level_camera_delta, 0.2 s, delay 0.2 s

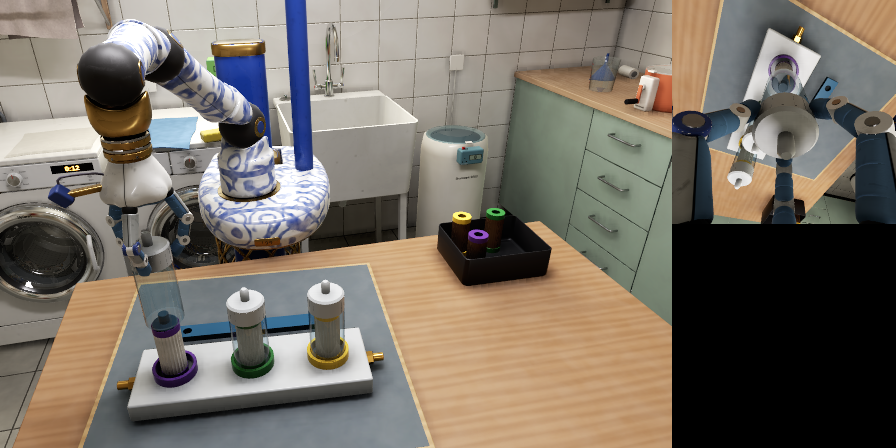R -273 377 624, 0 100 -1, -5 1 100, 51, tips 0 -33 146, 30 18 146, -28 17 146. Base. Camera 1507, -1 47 88, 100 2 0

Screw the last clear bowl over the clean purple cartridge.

R500533500500500500485t500519493i477484489m521487491 B500500500
